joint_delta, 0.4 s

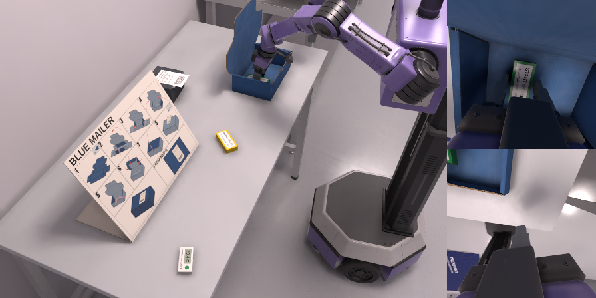R joints 163 18 11 131 -20 -46 31, 387 -220 121, 1 0 -100, 21 -98 0, 0. L joints 118 -14 33 74 -29 -48 60, 560 -42 23, 20 -3 -98, -16 -99 0, 55. Torso joints 697. Base. Camera 326 1332 1060, 18 -67 -72, -97 -26 0

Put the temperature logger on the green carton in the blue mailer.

L588533544521561415495500 B500500500
